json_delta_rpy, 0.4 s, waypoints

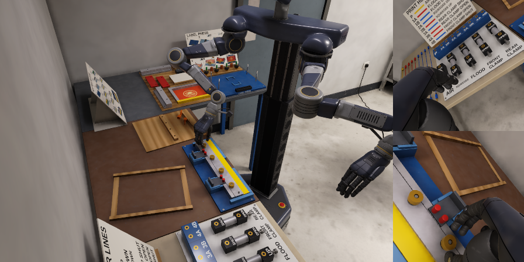R 387 -133 77, 0 0 -100, 100 -3 0, 33, tips 15 23 124, 24 71 126, 6 71 125, -10 40 66, -21 39 59. L 401 560 274, 0 0 -100, -92 38 0, 96, tips 15 12 123, 21 -106 124, 4 -106 125, -13 -107 122, -28 -104 102. Base. Camera 1257 632 1014, -58 -55 -60, -68 73 -1

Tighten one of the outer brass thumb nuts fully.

{"right": {"position": {"x": 0.4, "y": 0.5, "z": -5.2}, "rotation": {"roll": 0.0, "pitch": 0.1, "yaw": 0.0}, "thumb": {"thumb_x": 0.1, "thumb_y": -0.2, "thumb_z": 0.0}, "index": {"index_x": 0.0, "index_y": 0.1, "index_z": 0.0}, "middle": {"middle_x": 0.0, "middle_y": 0.1, "middle_z": 0.0}, "ring": {"ring_x": -0.1, "ring_y": -0.1, "ring_z": -0.1}, "little": {"little_x": 0.4, "little_y": 0.0, "little_z": 0.1}}, "left": {"position": {"x": 0.0, "y": 0.2, "z": -0.1}}}
